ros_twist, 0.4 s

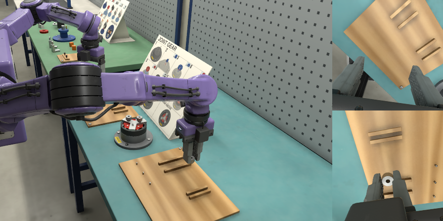R 544 -384 946, 0 0 -100, -100 -4 0, 20. L 403 173 992, 0 0 -100, 66 -76 0, 76. Base. Camera 134 -986 1490, 41 77 -48, 90 -44 6

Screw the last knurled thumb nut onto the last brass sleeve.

right_twist: {linear: {x: -0.061, y: 0.192, z: 0.024}, angular: {x: -0.02, y: 0.00, z: 1.38}}
right_gripper: {position: 0.010}
left_twist: {linear: {x: 0.000, y: 0.000, z: 0.000}, angular: {x: 0.00, y: 0.00, z: 0.00}}
left_gripper: {position: 0.076}
cmd_vel: {linear: {x: 0.000, y: 0.000}, angular: {z: 0.000}}
